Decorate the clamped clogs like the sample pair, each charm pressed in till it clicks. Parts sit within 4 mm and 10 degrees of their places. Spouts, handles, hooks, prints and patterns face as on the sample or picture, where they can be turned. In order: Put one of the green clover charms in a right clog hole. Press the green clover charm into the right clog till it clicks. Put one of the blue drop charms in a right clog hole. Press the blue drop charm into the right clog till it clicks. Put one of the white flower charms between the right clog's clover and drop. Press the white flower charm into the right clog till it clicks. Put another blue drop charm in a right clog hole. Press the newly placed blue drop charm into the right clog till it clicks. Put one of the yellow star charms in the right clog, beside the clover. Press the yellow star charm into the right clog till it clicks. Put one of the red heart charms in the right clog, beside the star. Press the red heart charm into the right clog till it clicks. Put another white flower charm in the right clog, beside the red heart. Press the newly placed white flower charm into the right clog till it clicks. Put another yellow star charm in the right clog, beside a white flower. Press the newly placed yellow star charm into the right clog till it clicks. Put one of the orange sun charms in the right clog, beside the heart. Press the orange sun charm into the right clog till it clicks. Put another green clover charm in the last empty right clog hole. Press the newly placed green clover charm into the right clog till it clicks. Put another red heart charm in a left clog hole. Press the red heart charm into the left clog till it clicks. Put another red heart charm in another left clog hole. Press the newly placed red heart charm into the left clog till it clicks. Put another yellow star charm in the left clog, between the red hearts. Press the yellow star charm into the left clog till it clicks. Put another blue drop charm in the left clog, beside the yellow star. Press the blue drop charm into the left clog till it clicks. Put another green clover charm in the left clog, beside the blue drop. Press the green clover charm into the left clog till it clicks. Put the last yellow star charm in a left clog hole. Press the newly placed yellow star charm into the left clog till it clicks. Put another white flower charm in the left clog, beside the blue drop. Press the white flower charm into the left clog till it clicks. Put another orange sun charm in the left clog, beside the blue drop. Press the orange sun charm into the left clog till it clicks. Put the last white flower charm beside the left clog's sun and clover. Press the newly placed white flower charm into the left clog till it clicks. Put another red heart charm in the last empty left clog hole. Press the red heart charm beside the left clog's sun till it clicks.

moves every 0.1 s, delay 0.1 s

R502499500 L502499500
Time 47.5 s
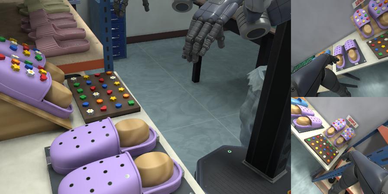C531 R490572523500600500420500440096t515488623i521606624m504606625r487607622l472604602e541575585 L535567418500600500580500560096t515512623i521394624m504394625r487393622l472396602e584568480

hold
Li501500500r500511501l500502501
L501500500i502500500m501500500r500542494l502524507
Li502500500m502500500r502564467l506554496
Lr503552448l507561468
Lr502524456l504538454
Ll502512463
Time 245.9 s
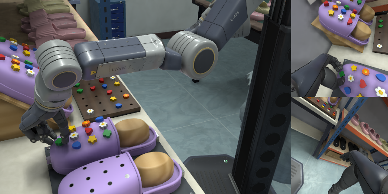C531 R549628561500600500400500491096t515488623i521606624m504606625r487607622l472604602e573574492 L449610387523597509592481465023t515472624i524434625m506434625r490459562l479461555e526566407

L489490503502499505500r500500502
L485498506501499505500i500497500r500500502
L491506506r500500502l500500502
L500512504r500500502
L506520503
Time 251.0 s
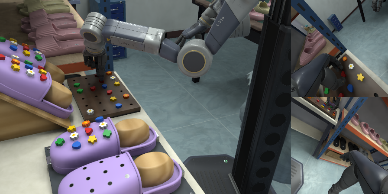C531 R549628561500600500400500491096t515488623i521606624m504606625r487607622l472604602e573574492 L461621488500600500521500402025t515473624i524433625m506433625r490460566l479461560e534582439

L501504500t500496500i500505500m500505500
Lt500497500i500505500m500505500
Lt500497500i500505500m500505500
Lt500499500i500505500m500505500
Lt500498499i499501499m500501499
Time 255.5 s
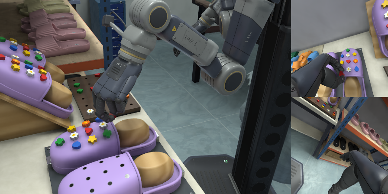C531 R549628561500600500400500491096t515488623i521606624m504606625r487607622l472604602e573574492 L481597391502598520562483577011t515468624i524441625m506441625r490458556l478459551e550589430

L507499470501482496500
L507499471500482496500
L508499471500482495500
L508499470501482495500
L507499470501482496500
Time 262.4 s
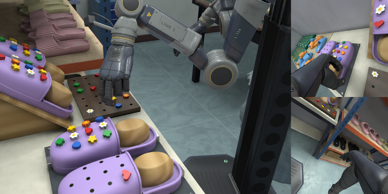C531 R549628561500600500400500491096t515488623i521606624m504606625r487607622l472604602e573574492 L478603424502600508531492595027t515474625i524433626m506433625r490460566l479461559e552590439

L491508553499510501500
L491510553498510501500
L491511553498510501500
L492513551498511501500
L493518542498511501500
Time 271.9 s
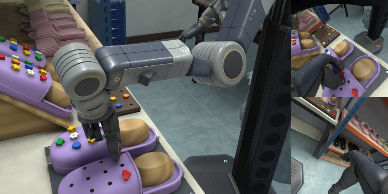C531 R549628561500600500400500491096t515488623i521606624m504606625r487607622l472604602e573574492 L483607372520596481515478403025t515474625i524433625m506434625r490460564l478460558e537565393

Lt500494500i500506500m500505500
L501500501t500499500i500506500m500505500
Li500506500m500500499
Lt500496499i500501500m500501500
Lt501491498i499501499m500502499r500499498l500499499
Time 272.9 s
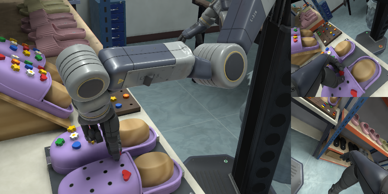C531 R549628561500600500400500491096t515488623i521606624m504606625r487607622l472604602e573574492 L484607372521596482525477406013t515467625i524441625m506438626r490460562l479461556e539567394

L501499502498491502500
L501499502499496501500r500499498l500499498
L501499501t501496499i499501499m500503499r500500499l500500499
Lt500499500i500499500m500499500r500500501l500500501
Lt500501500i500498500m500498500
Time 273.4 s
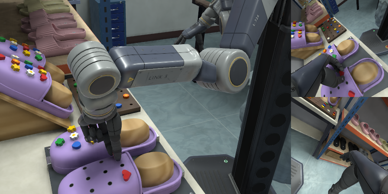C531 R549628561500600500400500491096t515488623i521606624m504606625r487607622l472604602e573574492 L484607372520596482533476409013t514468625i524441625m507438625r491460560l479460553e540569395

Lt500503500i500497500m500497500
L500498501t500504500i500496500m500496500
Lt501505500i500493500m500495500r500500501l500501501
Li500495500m500498500r500500502l500501502
Lt501501499l500501503
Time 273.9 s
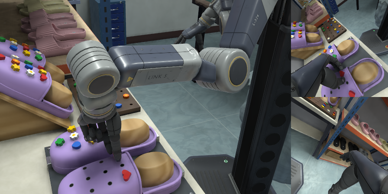C531 R549628561500600500400500491096t515488623i521606624m504606625r487607622l472604602e573574492 L484607372520596482533476409024t515473625i524435625m507433626r491460562l479461555e540569394

Lr500500502l500500502
Lt500493500i500505500m500506500r499500503l500500503
L502500501500501500500t500495500
L502501501500502500500t500495500i500505500m500506500
Lt500495500i500505500m500506500
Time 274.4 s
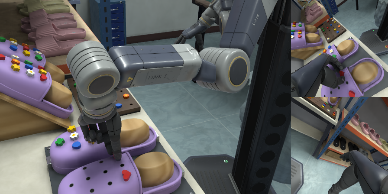C531 R550628561500600500400500491096t515488623i521606624m504606625r487607622l472604602e573574492 L484607372520596482532476408017t515469625i524437625m507437626r490460565l478461559e540569394

Lt499500500i500505500m500501500
L501499501i500505500m500500499
Lt500495498i499501499m500504498
Lt501490497i499501499m499506498r500499498l501500498
L501499501499496500500r500500497
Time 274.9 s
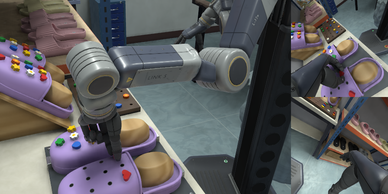C531 R549628561500600500400500491096t515488623i521606624m504606625r487607622l472604602e573574492 L484607372520596481531476408013t515468624i524441625m507439625r490460566l478461560e540569394

L501499501498490502500t501492498i500502499l501500497
L501499501497486503500i499503499r500500497
L501499501497485503500r500500497l501500497
L501498501498489502500i499503499
L501498501499495501500r500500497l500500498
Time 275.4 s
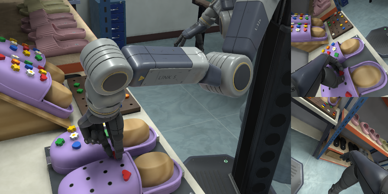C531 R550628561500600500400500491096t515488623i521606624m504606625r487607622l472604602e573574492 L484607372520596482551474418011t515467624i523441625m506440625r490460561l479461555e544574397

Lt500497499i500502499m500502499r500500499
L501500501t500500499i500499500m500501500r500500501l500500501
Lt500502500i500498500m500498500
L501499502t500503500i500497500m500497500
L501498502t500504500i500496500m500496500
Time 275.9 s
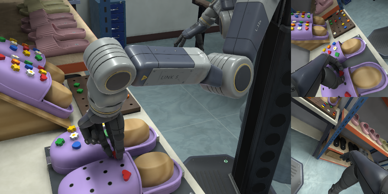C531 R549628561500600500400500491096t515488623i521606624m504606625r487607622l472604602e573574492 L484607372520596482552474419014t515469624i524439625m506439626r490460561l479461555e544574397

Lt500505500i500495500m500494500r500500502l500500501
Lt500503500l500500502
Li500497500r500499503l500500503
Lm501499500r500500502
L499495502501501501500r500500502
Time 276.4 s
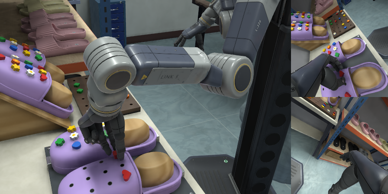C531 R549628561500600500400500491096t515488623i521606624m504606625r487607622l472604602e573574492 L484607372520596482552474419025t515473624i524433625m506433626r490460564l478461558e544574397

L497489504503503501500r500500502l500500501
L495489509505504501500t500503501i500497501m500497500
L493495516506504502500
L494502516504503502500t500502500i500498500m500498500
L499509507
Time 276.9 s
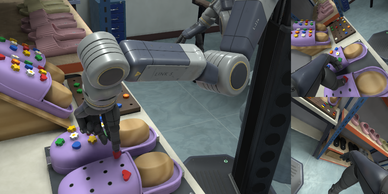C531 R549628561500600500400500491096t515488623i521606624m504606625r487607622l472604602e573574492 L481604377517598488548481414030t515476625i524431626m506430626r490460566l478461559e542572397

L503514500
L506519497
L507522497
Lt500504502
L505520497t500507503
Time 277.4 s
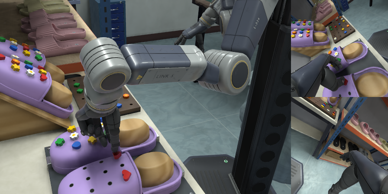C531 R550629562499600500400499491096t515488623i521606624m504606625r487607622l472604602e573574492 L481607378516598486547480414025t515470622i524431625m506430626r490460566l478461559e542573398

L505519497503500499500t500509504
L505519497t500512504
Lt499515504
Lt499518504
L503510499t499523504i500497500m500497500
L499495503t499526504
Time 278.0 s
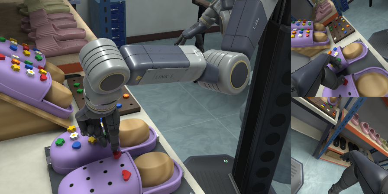C531 R550629562499600500400499491096t515488623i521606624m504606625r487607622l472604602e573574492 L481607378516598487547481414022t516467622i524431625m506430626r490460566l478461559e542573398

L498486503t499526503
L499487502t500513500
Lt500493499
L502499502t501488499
L502505501t500489499
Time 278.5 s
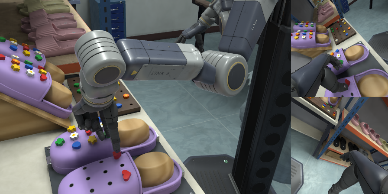C531 R550628561500600500400500491096t515488623i521606624m504606625r487607622l472604602e573574492 L480603379517598489547482414045t515488625i524428625m506427626r490460566l478461559e541573398

L503511499t500494499
L504515497
L505519496
L506521497
L506522498
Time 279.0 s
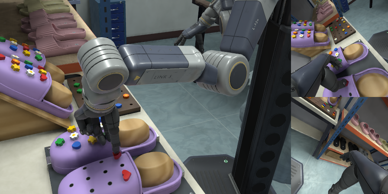C531 R550628561500600500400500491096t515488623i521606624m504606625r487607622l472604602e573574492 L480606378516598487547481414036t516479623i524428625m506427626r490460566l478461559e542573398

Lt499501502
hold
hold
L501503501
L497486506t499500502i500504500m500505500
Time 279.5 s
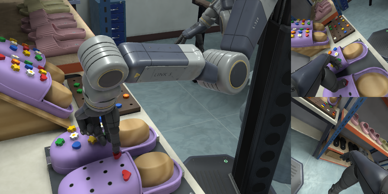C531 R550629562499600500400499491096t515488623i521606624m504606625r487607622l472604602e573574492 L481607378517597485547479414036t516478623i524428625m506427626r490460566l478461559e542573398

L495477513504499502500t501496500i500505500m500506500
L497476523502499503500t501493500i500505500
L499486539502499503500t501494499i500501500m500501499l501500500
L499494550502498503500t501491498i500502499m500503498r500500498l501500499
L498500553501498503500t500498500i500501500m500502500r499500500l501500500e509518522
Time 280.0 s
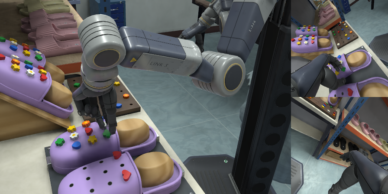C531 R549628561500600500400500491096t515488623i521606624m504606625r487607622l472604602e573574492 L479599388515598490549484414026t515474625i524433625m506433625r490460566l478461559e541575402

L498503552501498503500t500495499i500503500m500503500r500500499l500500499
L499504553502498502500t500494498i499504499m500504499r500500497l500500497
L499504553502498502500t499502500i500501500m500499500r500500501l500500501
L499505553502499502500i500499501
L500506553502499502500r500500502l500500502
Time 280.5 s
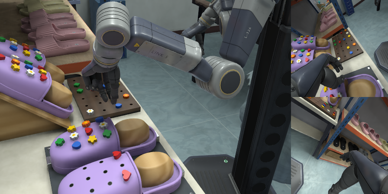C531 R549628561500600500400500491096t515488623i521606624m504606625r487607622l472604602e573574492 L477600417511599492553488416015t516466623i523436624m506437624r490460564l479461557e546584415

L500506552501498502500i500499500
L499506552501498503500
L499507552502498503500
L499508551502498502500
L499509551502499502500
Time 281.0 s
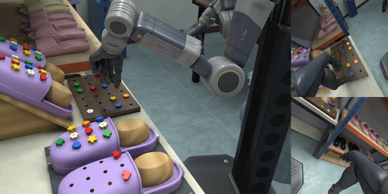C531 R549628561500600500400500491096t515488623i521606624m504606625r487607622l472604602e573574492 L476604449506600496556493417023t515472624i524434625m506434625r490460566l478461559e551589426

L499510552502499503500
L499511551502498503500
L500513549501498503500
L500518540501498503500
L500523529502498502500
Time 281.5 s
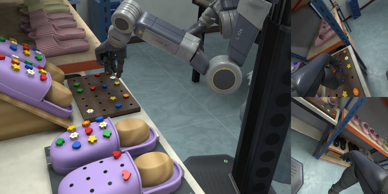C531 R549628561500600500400500491096t515488623i521606624m504606625r487607622l472604602e573574492 L475611477502600498558497419023t515472624i524434625m506434625r490460566l478461559e553591432

L501521515
L501514504501499502500
L501507500
hold
hold
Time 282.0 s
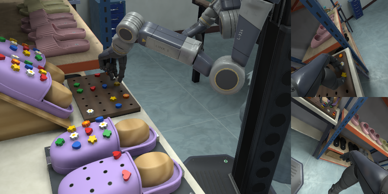C531 R549628561500600500400500491096t515488623i521606624m504606625r487607622l472604602e573574492 L475619483500600500560500420023t515472624i524434625m506434625r490460566l478461559e556592433

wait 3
L501499499
hold
hold
L501500500
hold
L501503500
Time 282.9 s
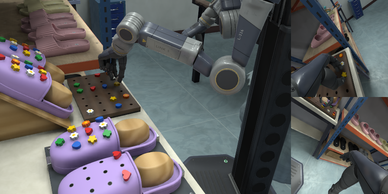C531 R549628561500600500400500491096t515488623i521606624m504606625r487607622l472604602e573574492 L475619482500600500560500420023t515472624i524434625m506434625r490460566l478461559e556592433

L501509500
L501512500t500496500i500504500m500504500
L501509500
L501504500t500496500i500504500m500504500
Lt500496500i500504500m500504500
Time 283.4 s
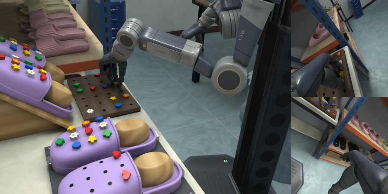C531 R549628561500600500400500491096t515488623i521606624m504606625r487607622l472604602e573574492 L475623482500600500560500420017t515469624i524437625m506438625r490460566l478461559e558592433

Lt500501500i500504500m500504500
Lt500502500i500505500m500504500
Lt500498500i500501500m500501500
Lt501491498i500501499m500501499r500499499l501500499
Lt502486497i499501499m500502499r500500497l501500497
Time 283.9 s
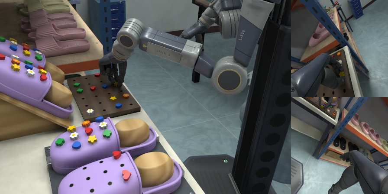C531 R549628561500600500400500491096t515488623i521606624m504606625r487607622l472604602e573574492 L475623482500600500560500420014t515470625i524441626m507441625r490460566l478461559e558592433

Lt501488497i499503499m499503498
L500498500i499505498m499505498r500500497l501500497
L500494500t501491497r500500497l501500498
L500489501m500505498l501500498
L501481498500496499500i499505499r500500497l500500498
